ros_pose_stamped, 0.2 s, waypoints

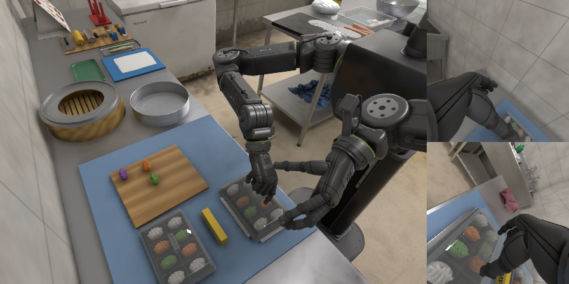R 456 -58 91, 32 -2 -95, 6 100 -1, 44, tips 13 1 105, 13 77 105, 6 37 62, -8 34 55, -18 33 49. L 545 59 315, 65 -59 -48, -61 -78 14, 81, tips 13 10 103, 18 -89 104, 3 -90 105, -11 -90 102, -24 -88 86. Camera 772 182 671, -40 -57 -72, -82 57 0
right_pose: {position: {x: 0.4565, y: -0.0585, z: 0.0910}, orientation: {x: 0.028, y: 0.986, z: -0.008, w: 0.162}}
right_gripper: {position: 0.0437}
right_thumb: {thumb_x: 0.0127, thumb_y: 0.0008, thumb_z: 0.1049}
right_index: {index_x: 0.0127, index_y: 0.0775, index_z: 0.1053}
right_middle: {middle_x: 0.0055, middle_y: 0.0368, middle_z: 0.0617}
right_ring: {ring_x: -0.0081, ring_y: 0.0337, ring_z: 0.0545}
right_little: {little_x: -0.0181, little_y: 0.0334, little_z: 0.0488}
left_pose: {position: {x: 0.5453, y: 0.0591, z: 0.3149}, orientation: {x: 0.824, y: -0.244, z: 0.461, w: 0.222}}
left_gripper: {position: 0.0806}
left_thumb: {thumb_x: 0.0127, thumb_y: 0.0103, thumb_z: 0.1033}
left_index: {index_x: 0.0177, index_y: -0.0890, index_z: 0.1043}
left_middle: {middle_x: 0.0033, middle_y: -0.0895, middle_z: 0.1053}
left_ring: {ring_x: -0.0105, ring_y: -0.0901, ring_z: 0.1021}
left_little: {little_x: -0.0236, little_y: -0.0879, little_z: 0.0857}

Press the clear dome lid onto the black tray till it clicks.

right_pose: {position: {x: 0.4364, y: -0.0595, z: 0.1453}, orientation: {x: 0.028, y: 0.986, z: -0.008, w: 0.161}}
right_gripper: {position: 0.0436}
right_thumb: {thumb_x: 0.0120, thumb_y: 0.0004, thumb_z: 0.1049}
right_index: {index_x: 0.0127, index_y: 0.0777, index_z: 0.1053}
right_middle: {middle_x: 0.0055, middle_y: 0.0369, middle_z: 0.0619}
right_ring: {ring_x: -0.0081, ring_y: 0.0342, ring_z: 0.0550}
right_little: {little_x: -0.0178, little_y: 0.0331, little_z: 0.0500}
left_pose: {position: {x: 0.5451, y: 0.0593, z: 0.3150}, orientation: {x: 0.824, y: -0.244, z: 0.462, w: 0.222}}
